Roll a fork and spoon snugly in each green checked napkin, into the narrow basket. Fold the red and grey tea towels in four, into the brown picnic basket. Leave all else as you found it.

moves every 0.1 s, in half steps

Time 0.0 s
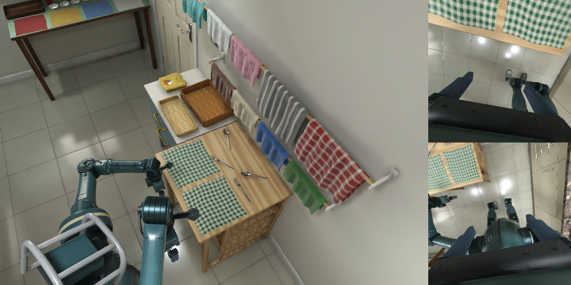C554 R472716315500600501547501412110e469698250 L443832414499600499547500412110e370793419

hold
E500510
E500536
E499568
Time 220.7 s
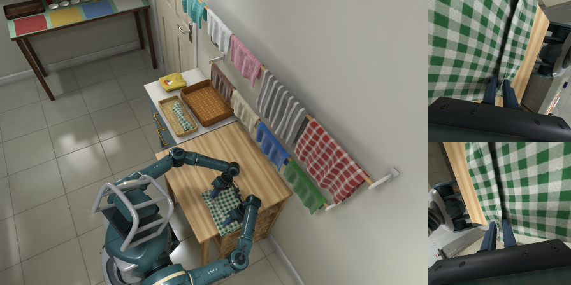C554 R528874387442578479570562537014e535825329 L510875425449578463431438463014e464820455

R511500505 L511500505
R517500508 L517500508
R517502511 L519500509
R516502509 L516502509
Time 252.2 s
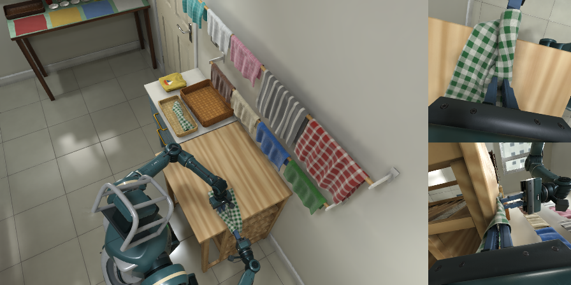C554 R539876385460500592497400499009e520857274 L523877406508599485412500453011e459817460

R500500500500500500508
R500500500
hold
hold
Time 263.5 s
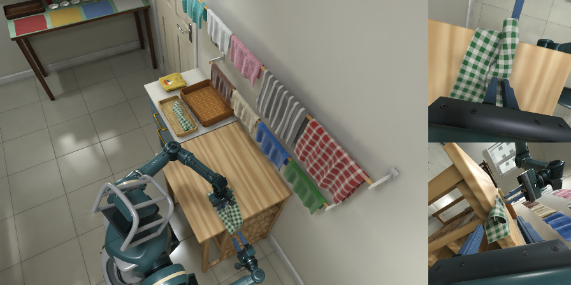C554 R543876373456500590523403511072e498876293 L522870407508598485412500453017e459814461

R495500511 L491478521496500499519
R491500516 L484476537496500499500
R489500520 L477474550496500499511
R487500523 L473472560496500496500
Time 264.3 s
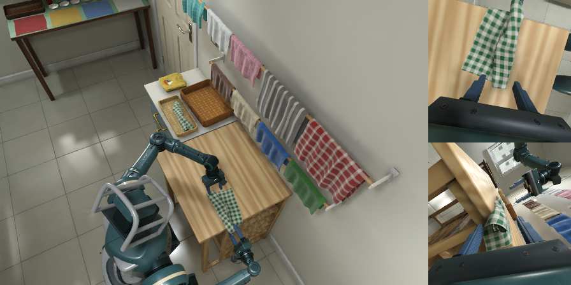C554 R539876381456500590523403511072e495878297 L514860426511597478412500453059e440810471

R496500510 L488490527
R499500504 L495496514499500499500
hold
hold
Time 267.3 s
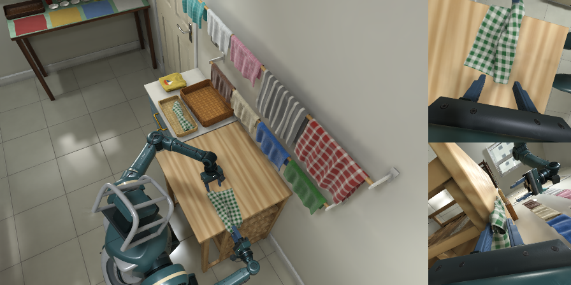C554 R538876383456500590523403511030e495878297 L513859430512597477412500453059e437810473

R500500500500500500494
hold
hold
hold
R500500500500500500495
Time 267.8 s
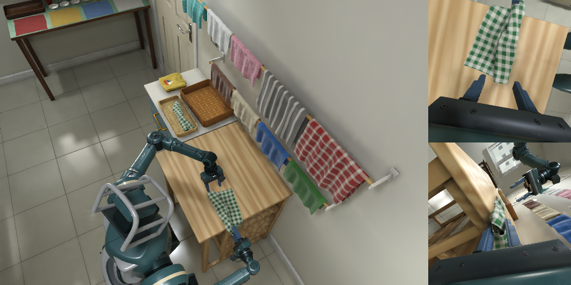C554 R538876383456500590523403511019e495878297 L513859430512597477412500453059e437810473

hold
R501500501500500500497
hold
hold
hold
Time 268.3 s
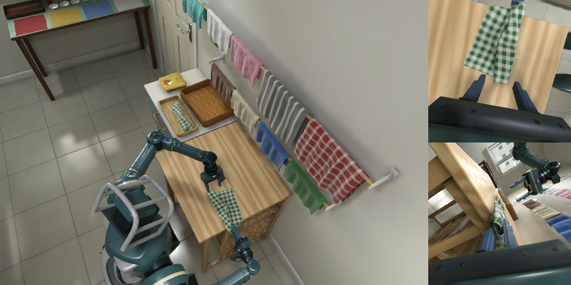C554 R538876383456500590523403511016e495878298 L513859430512597477412500453059e437810473

R500500500500500500495
hold
hold
hold
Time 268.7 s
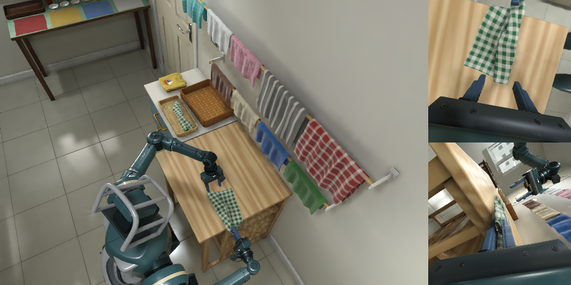C554 R538876383456500590523403511011e495878298 L513859430512597477412500453059e437810473

R500498500500500500497
hold
hold
hold
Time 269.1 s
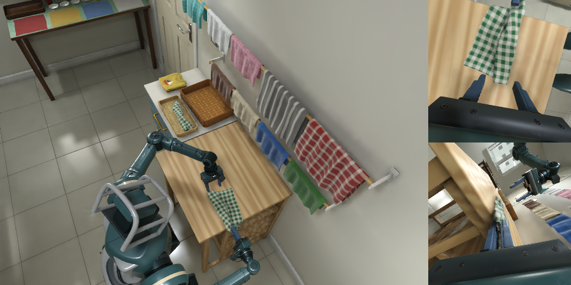C554 R538876383456500590523403511006e495878298 L513859430512597477412500453059e437810473

R500500500500500500497
hold
hold
hold
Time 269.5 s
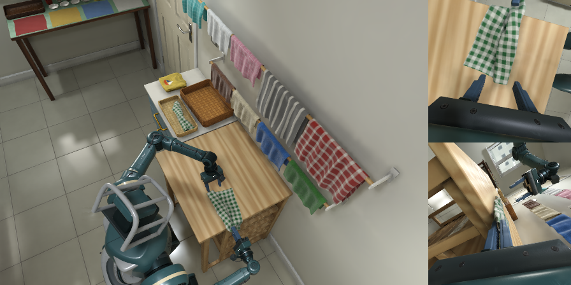C554 R538876383456499590523403511005e495878298 L513859430512597477412500453059e437810473

hold
R500502500497500500504
hold
hold
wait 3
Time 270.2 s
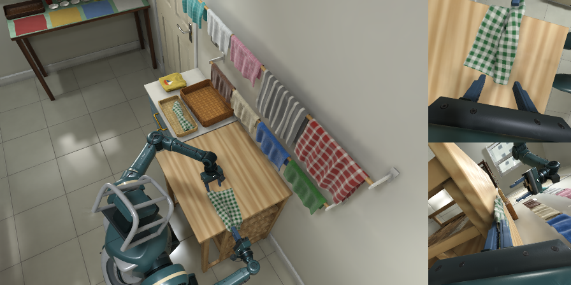C554 R538876383457500590524403511005e495878298 L513859430512597477412500453059e437810473

R500498500493498513500
R501498501487498526500
R503496503484500532500
R503496503484500532500
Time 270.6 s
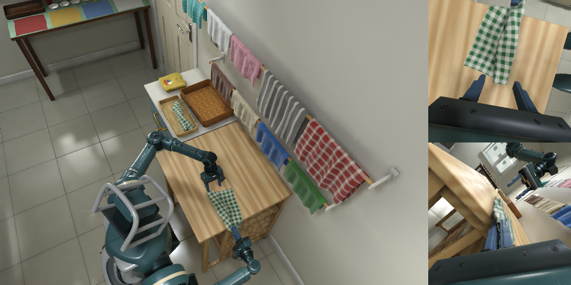C554 R538875383456500590538409519005e496878298 L513859430512597477412500453059e437810473

R503496500484500532500
R503496500485500533500
R503496503485502533500
R503496503485500533500
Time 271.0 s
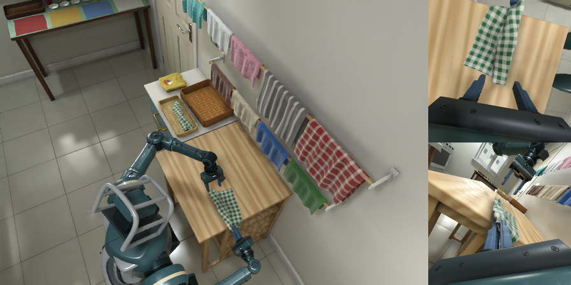C554 R539875384456500590558424528005e497877297 L513859430512597477412500453059e437810473

R503496503484500532500
R504496501483500533500
R503496503484500532500e508494491
R503496503485500533500
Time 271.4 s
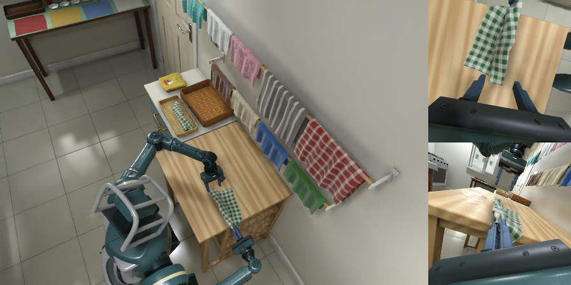C554 R540874384456500590574443536005e498876296 L513859430512597477412500453059e437810473

R503496503485500533500
R503496503485500533500
R504496501484500532500
R504496501484500532500
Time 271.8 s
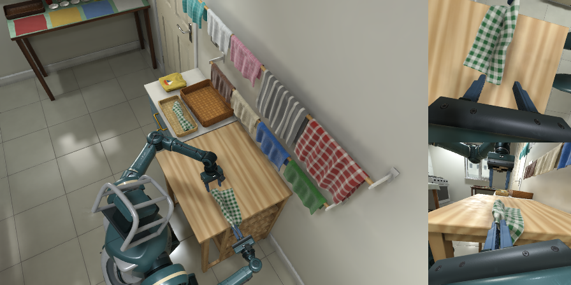C554 R540873385456500590584464541005e500876296 L513859430512597477412500453059e437810473

R503496503484500532500
R503498503485502533500
R504498501485502533500
R503498503485500533500
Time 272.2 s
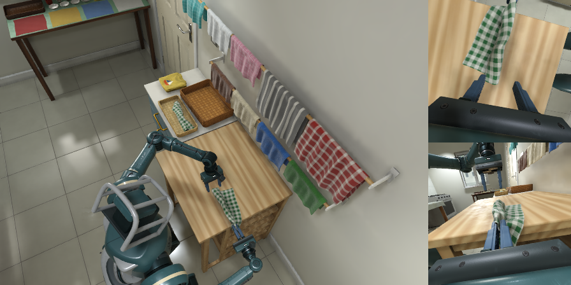C554 R541873385457500590590494543005e500875296 L513859430512597477412500453059e437810473

R503496503484500532500
R503496503484500532500
R504496501484500532500
R506498503485500533500
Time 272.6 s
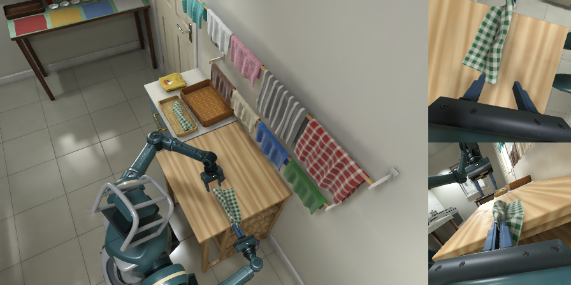C554 R542872386457500590588520542005e502875295 L513859430512597477412500453059e437810473

R504498501485500533500
R503500503485500533500
R503498503484500532500
R503498503484500532500
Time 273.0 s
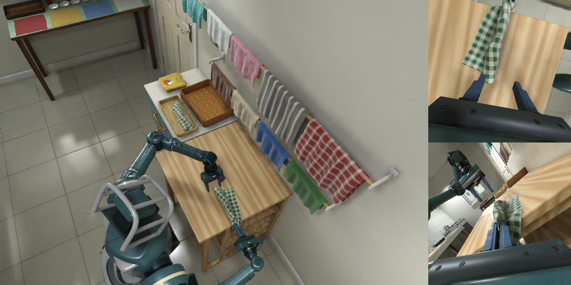C554 R543872386457500590580545538005e503874295 L513859430512597477412500453059e437810473

R503498503484500532500
R503500503487500532500
R501498501492500520500
hold
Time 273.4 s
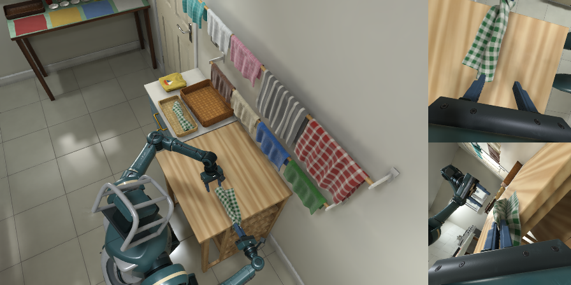C554 R543871387457500590569564533005e504874295 L513859430512597477412500453059e437810473

hold
hold
hold
hold
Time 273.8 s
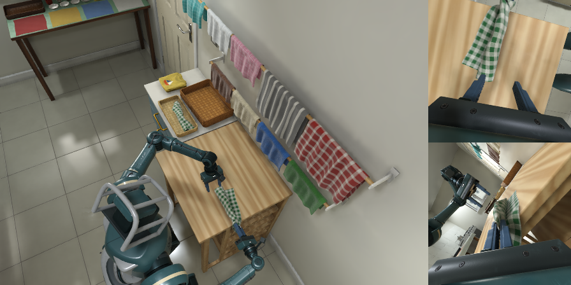C554 R543871387457500590569564533005e504874295 L513859430512597477412500453059e437810473

hold
R500500500
hold
R501500501495500511500
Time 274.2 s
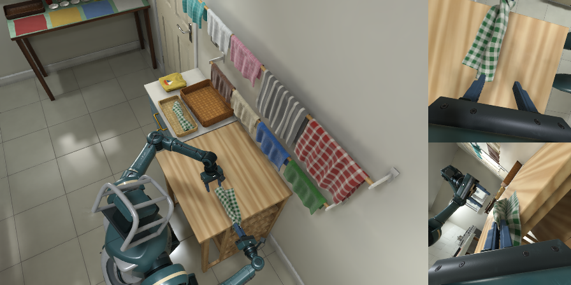C554 R543871387457500590569565533005e504874295 L513859430512597477412500453059e437810473

R503498503488500524500
R504498501484500532500
R504500501485500533500
R503500503484500534500
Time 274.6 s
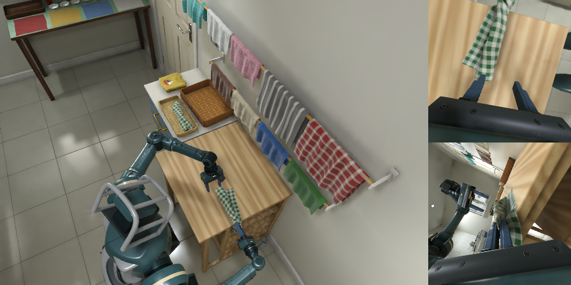C554 R544871387457500590552582525005e505873295 L513859430512597477412500453059e437810473

R503498503484500534500e510494493
R503498503485500533500
R504498501485500533500
R503498503485500533500
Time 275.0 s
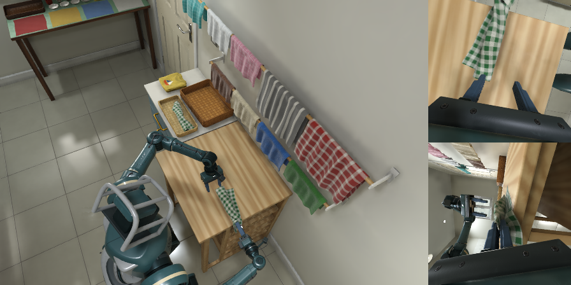C554 R545871388457500590530594514005e507872294 L513859430512597477412500453059e437810473

R503498503484502534500
R503500503484502534500
R501500501484500534500
R501500501485500533500
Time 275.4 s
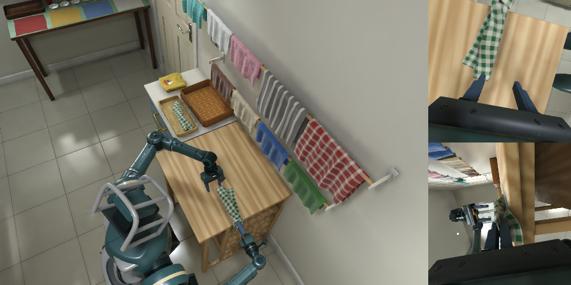C554 R545871388457500590505600502005e507871294 L513859430512597477412500453059e437810473

R503500503485500533500
R504500501484500534500
R504500501484500534500
R503500503485500533500
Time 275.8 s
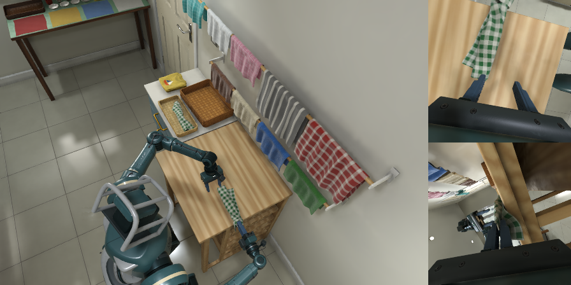C554 R546871389457500590480598491005e509871294 L513859430512597477412500453059e437810473

R503500503484500532500
R503500503484500532500
R503500500485500533500
R501500501484500534500
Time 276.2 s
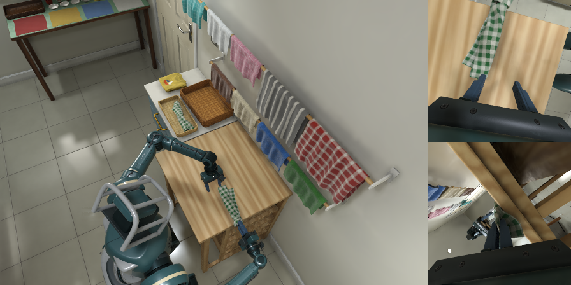C554 R546871389457500590458588480005e510870294 L513859430512597477412500453059e437810473

R503500503484500534500
R503500503485502533500
R504500501485502533500
R503500500483500533500
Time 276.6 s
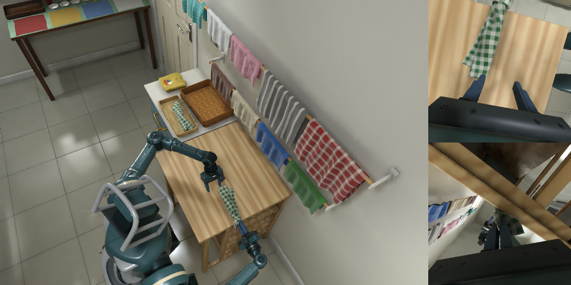C554 R547871390458500591437572471005e510869293 L513859430512597477412500453059e437810473

R503500500483500533500e511492494
R501502501483500533500
R501502501484500532500
R501502501489500523500
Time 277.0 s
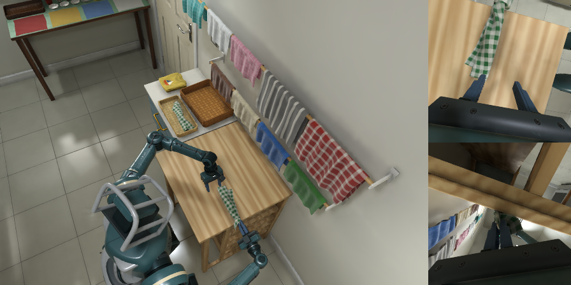C554 R548871390458500591422552464005e512868292 L513859430512597477412500453059e437810473

hold
hold
hold
hold
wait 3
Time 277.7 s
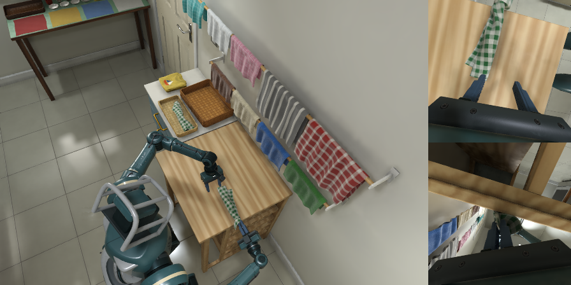C554 R548871390458500591421550464005e512868293 L513859430512597477412500453059e437810473

hold
hold
hold
hold
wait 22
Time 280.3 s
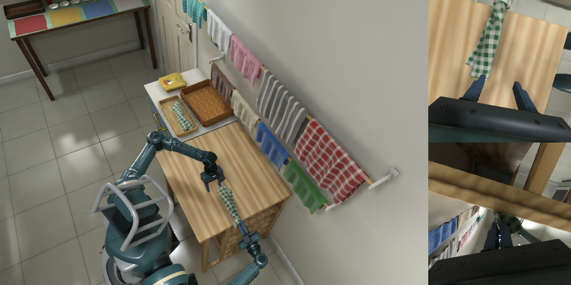C554 R548871390458500591421550463005e512868293 L513859430512597477412500453059e437810473

R500500500493500513500
R501500501488500527500
R501500501485500533500
R503500500484500534500
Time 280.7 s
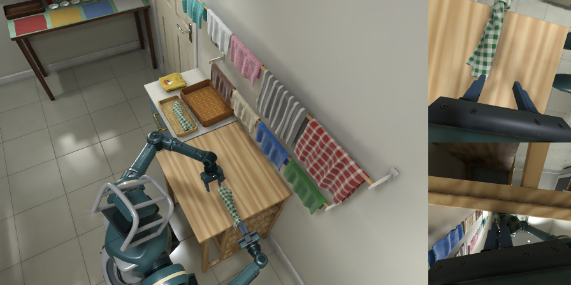C554 R548871390458500591414531460005e513868292 L513859430512597477412500453059e437810473

R503500500483500533500
R503500500483500533500
R503500500485500533500
R503502500485500533500
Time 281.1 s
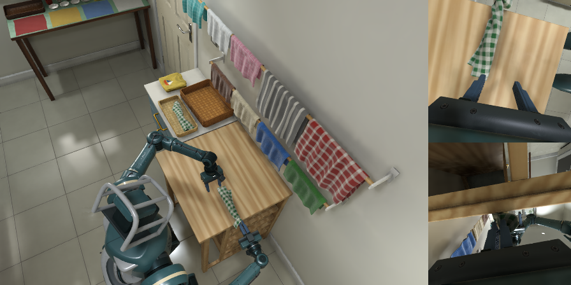C554 R548871390458500591409504458005e514867292 L513859430512597477412500453059e437810473

R501502501484500534500
R501500501484500532500
R501500501485500533500e510492493
R501500501485500533500
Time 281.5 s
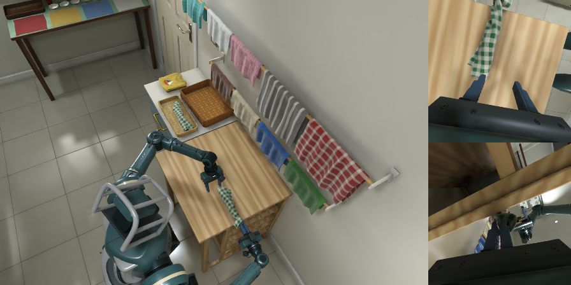C554 R549871390458500591412477459005e515866291 L512859430512597477412500453059e437810473

R503502500484500534500
R503502500483500533500
R501502501483500533500
R501500501485500533500
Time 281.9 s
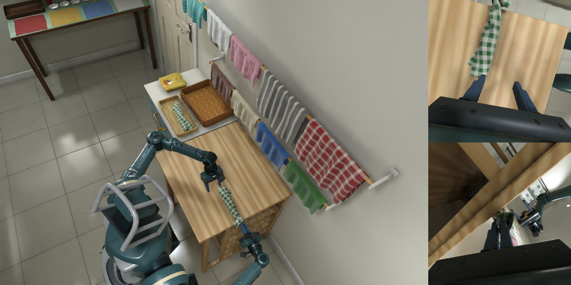C554 R549871391458500591421452463005e517864291 L513859430512597477412500453059e437810473

R501500501485502533500
R501502501485500533500
R501502501485500533500
R503500500485500533500
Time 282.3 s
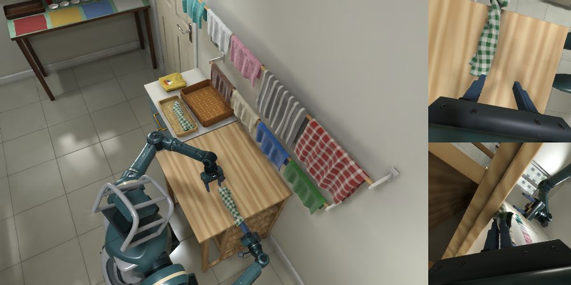C554 R550872391458500591435430470005e517864290 L513859430512597477412500453059e437810473

R501500499483500533500
R500502500484500532500
R501502501485500533500
R501502501485500533500
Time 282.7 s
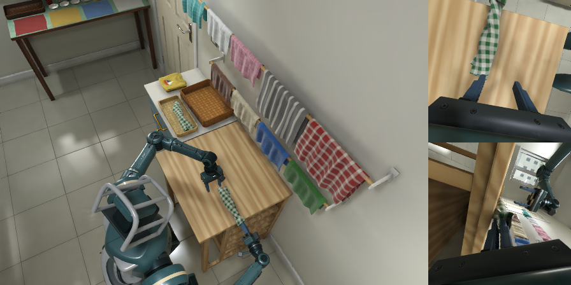C554 R550872391458500591455413479005e518863290 L513859430512597477412500453059e437810473

R501500501485500533500
R501500501485500533500
R503500500484500534500
R501502499485500533500
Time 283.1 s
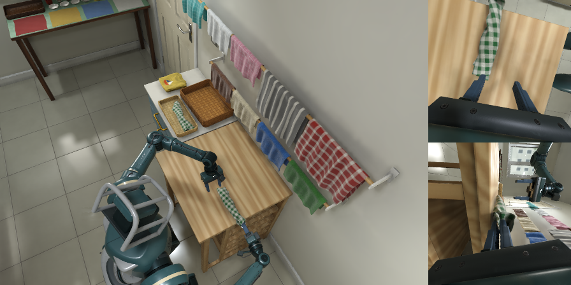C554 R550872391458500591478403490005e519862290 L513859430512597477412500453059e437810473

R500502500485500533500
R500500500485500530500
R501500501491500519500
R500500500
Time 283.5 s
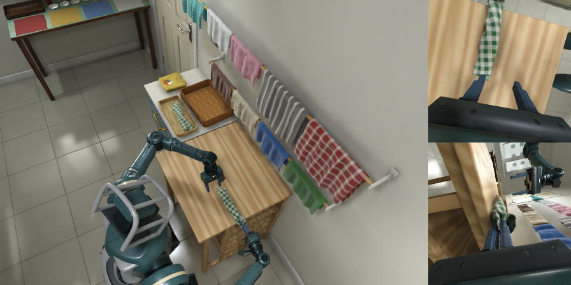C554 R550872391458500591495400498005e520861289 L513859430512597477412500453059e437810473

hold
hold
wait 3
L508502491501498501503
L521506481504498504500
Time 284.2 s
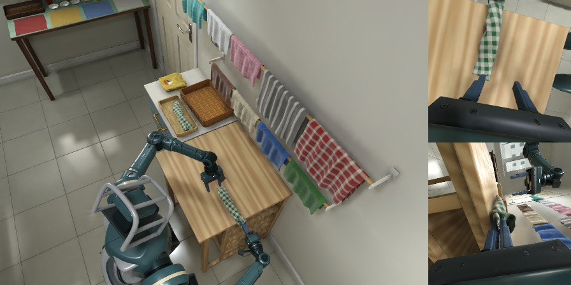C554 R550872391458500591495400498005e520861290 L513859430512597477412500453062e438810472

L537510466507500504500
L551514455506500503500
L559518446506498503500
L563522442506498503504
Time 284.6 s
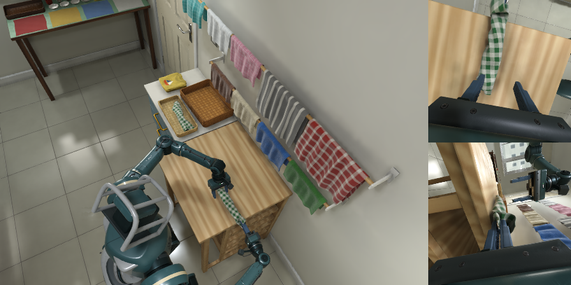C554 R550872391458500591495400498005e520861289 L523862421509598482412499452062e451810466

L562522443506500503500
L554522449506500503500e565500449
L543522458506498503500
L530522471506498503500
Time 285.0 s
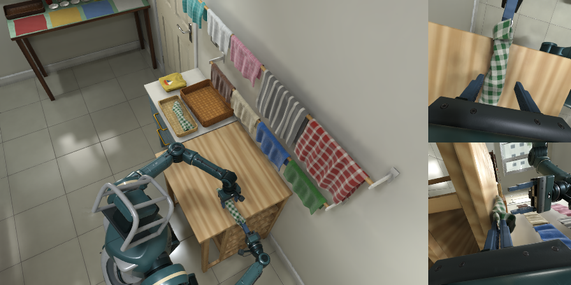C554 R550872391458500591495400498005e520861290 L534867410507599486412499452066e466811455

L517524485
L505526494
L501530499
L501532499
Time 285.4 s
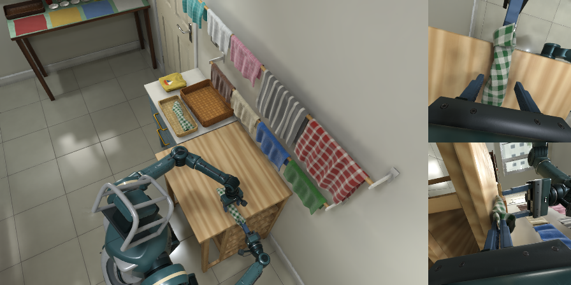C554 R550872391458500591495400498005e520861290 L537872408506599487413499451066e468814452

L501530499
L500526497
L500520497
L501514499
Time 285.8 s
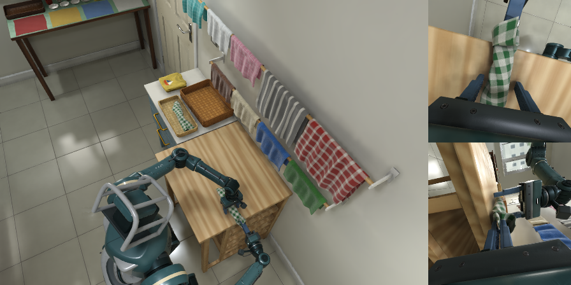C554 R550872391458500591495400498005e520861290 L537878407506599487413499451066e468817451

L500508500
hold
hold
hold
L500500500500500500497
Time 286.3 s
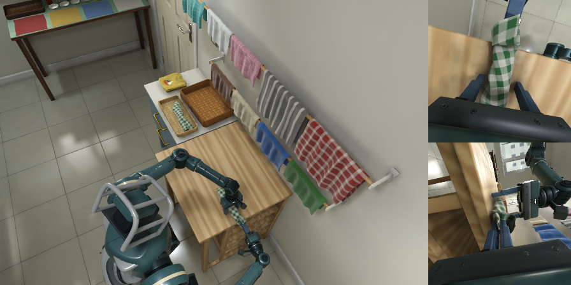C554 R550872391458500591495400498005e520861290 L537879407506599487413499451066e468817451

hold
hold
L500500500500500500497
hold
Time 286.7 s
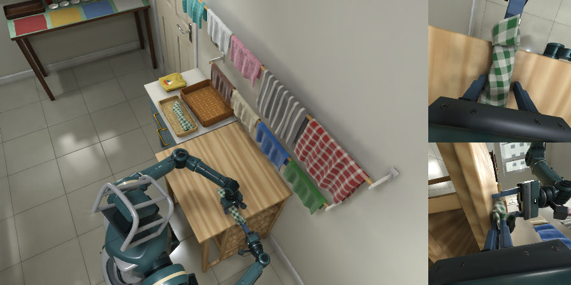C554 R550872391458500591495400498005e520861290 L537879407506599487413499451060e468817451

L500498500500500500497
hold
L500500500501500499497
hold
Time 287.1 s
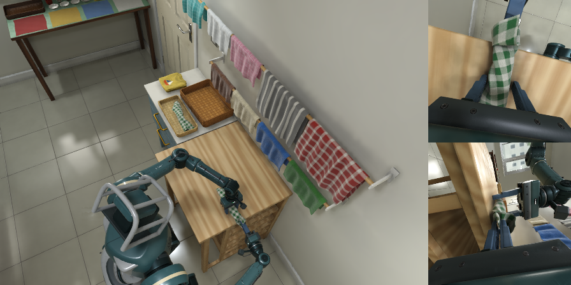C554 R550872391458500591495400498005e520861290 L537879407507599488413500451054e468817451

L500500500500500500497
hold
L500500500500500500497
hold
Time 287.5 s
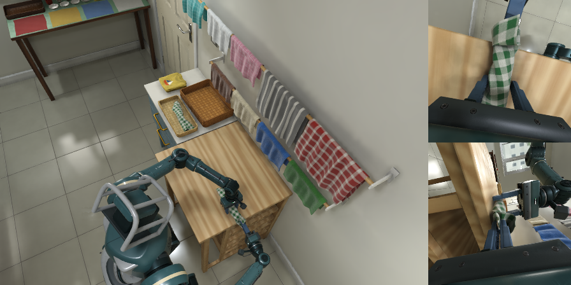C554 R550872391458500591495400498005e520861290 L537879407507599488413500451048e468817451

L500500500500500500497
hold
L500500500500500500497
hold
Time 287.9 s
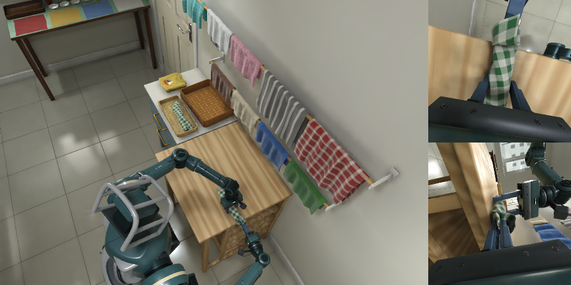C554 R550872391458500591495400498005e520861290 L537879407507599488413500451042e468817451

hold
L500500500500500500497
hold
L500500500500500500497
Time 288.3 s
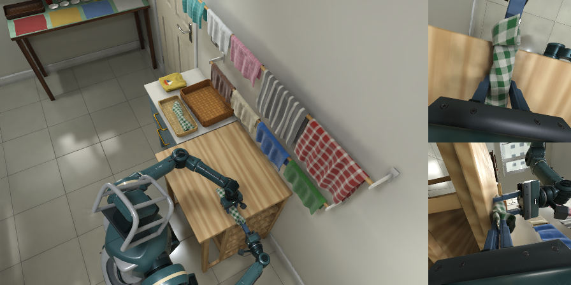C554 R550872391457500591495400498005e520861290 L537879407507599488413500451037e468817451

hold
L500500500500500500497
hold
L500500500500500500497
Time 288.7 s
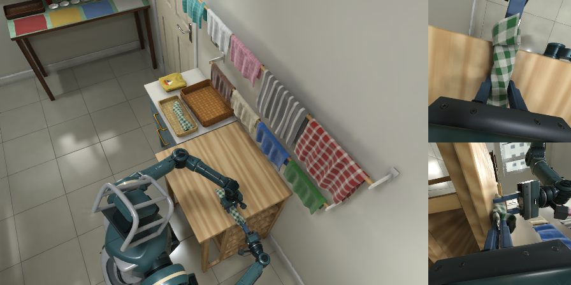C554 R550872391457500590495400498005e520861290 L537879407507599488413500451031e468817451

hold
hold
hold
L500500500500500500497
hold
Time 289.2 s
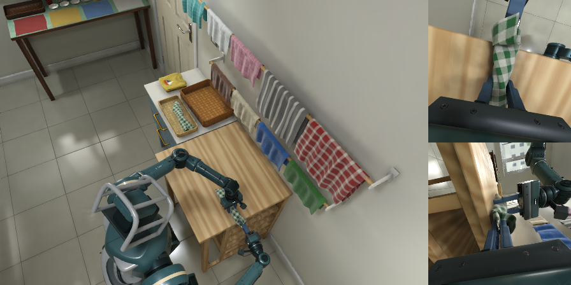C554 R550872391457500591495400498005e520861290 L537879407507599488413500451028e468817451

L500500500500500500497
hold
R500498500501502501500 L500500500500500500497
hold
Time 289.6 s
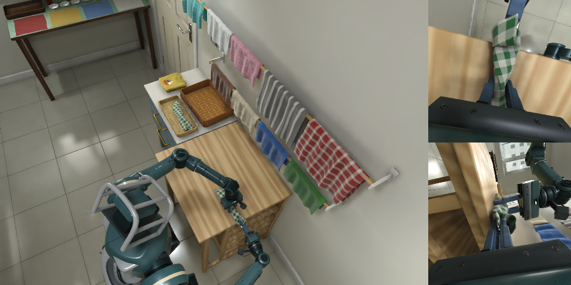C554 R550872391458500591495400498005e520861289 L537879407507599488413500451024e468817451

R501500499 L499500501500500500497
hold
L499502501
hold
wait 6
